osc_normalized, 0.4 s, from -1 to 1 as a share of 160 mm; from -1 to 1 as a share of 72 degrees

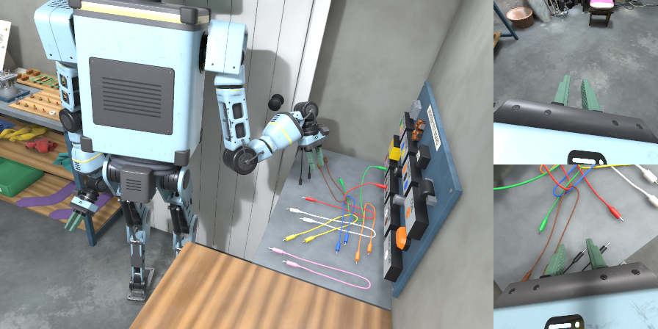R 45 -614 877, -33 -37 -87, -76 65 1, 39. L -119 326 504, -80 26 -55, 42 89 -19, 22. Base. Camera -1047 -377 1598, 82 2 -58, 10 -99 11

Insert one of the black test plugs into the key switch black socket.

[0.109, 0.092, -0.099, -0.017, 0.009, -0.038, 0.29, 0.000, 0.000, 0.000, 0.000, 0.000, 0.000, 0.60, 0.000, 0.000, 0.000]
